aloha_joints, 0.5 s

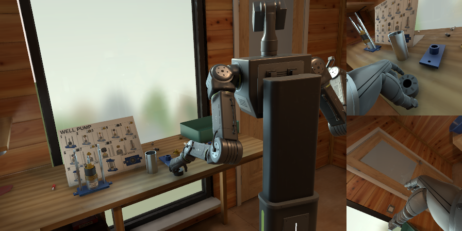R joints -12 24 58 131 77 -56 77, 399 -434 461, 75 65 12, 66 -74 -16, 81, tips 13 -10 103, 18 89 104, 3 90 105, -11 90 102, -24 88 86. L joints -44 9 15 119 -17 -43 90, 271 377 23, 42 -14 -90, -32 -95 0, 45, tips 13 0 104, 13 -78 105, 6 -36 62, -8 -34 55, -18 -33 50. Torso joints 894. Base. Camera -973 601 656, 95 -17 -26, -20 -98 -8
[-0.765, 0.153, 0.254, 2.076, -0.291, -0.753, 1.565, 0.56, 0.013, 0.000, 0.104, 0.013, -0.078, 0.105, 0.006, -0.036, 0.062, -0.008, -0.034, 0.055, -0.018, -0.033, 0.050, -0.215, 0.427, 1.010, 2.290, 1.351, -0.984, 1.338, 1.00, 0.013, -0.010, 0.103, 0.018, 0.089, 0.104, 0.003, 0.090, 0.105, -0.011, 0.090, 0.102, -0.024, 0.088, 0.086, 0.894, 0.000, 0.000, 0.000]

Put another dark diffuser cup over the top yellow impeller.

[-0.764, 0.152, 0.253, 2.072, -0.294, -0.749, 1.566, 0.38, 0.013, -0.009, 0.104, 0.013, -0.068, 0.106, 0.006, -0.036, 0.062, -0.008, -0.034, 0.055, -0.017, -0.033, 0.049, -0.215, 0.426, 1.009, 2.290, 1.351, -0.983, 1.337, 1.00, 0.013, -0.010, 0.103, 0.018, 0.089, 0.104, 0.003, 0.090, 0.105, -0.011, 0.090, 0.102, -0.024, 0.088, 0.086, 0.894, 0.000, 0.000, 0.000]
